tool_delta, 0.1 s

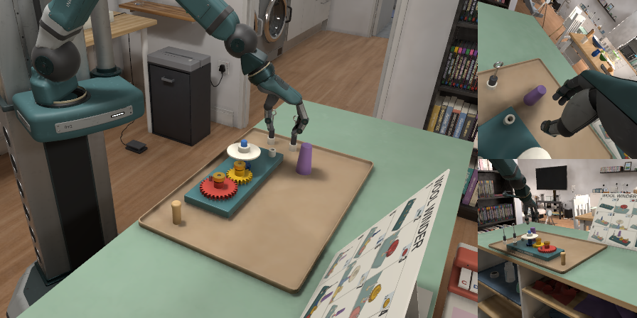R 129 500 986, -1 100 0, 97 1 -23, 45, tips 15 17 124, 21 77 126, 4 77 125. Camera 640, 2 52 86, 100 -4 0

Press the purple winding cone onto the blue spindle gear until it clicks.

R520539513499500497499t500500500i500500500m500500500
